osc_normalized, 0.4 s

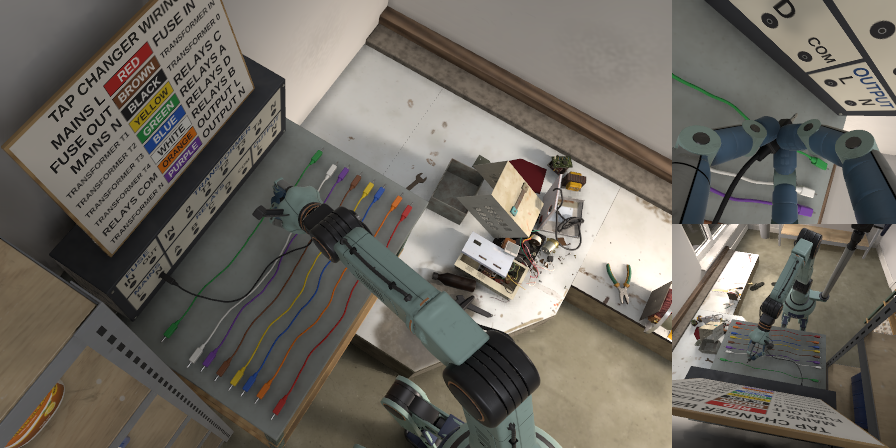R 621 -195 95, 68 -28 -68, -1 -93 36, 3, tips 0 -12 145, 3 2 141, -11 7 146. Base. Camera 298 244 1246, 16 -36 -92, -84 -54 7

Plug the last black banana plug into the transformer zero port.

[0.091, 0.531, 0.215, -0.013, -0.035, 0.365, 1.00, 0.000, 0.000, 0.000, 0.005, 0.007, 0.000, 0.003, -0.005, -0.006, 0.000, 0.000, 0.000]
